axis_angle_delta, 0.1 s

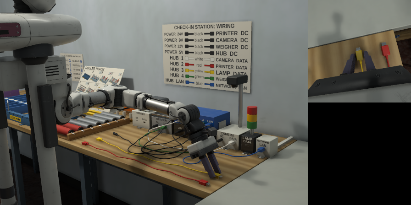R 616 -380 15, 1 -50 -87, -100 -1 0, 27. Base. Camera -360 -1030 523, 71 67 -21, 68 -73 -4

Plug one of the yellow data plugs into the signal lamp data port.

position: 0.0 0.0 0.0; gripper: 0.0
base: 0.0 0.0 0.0
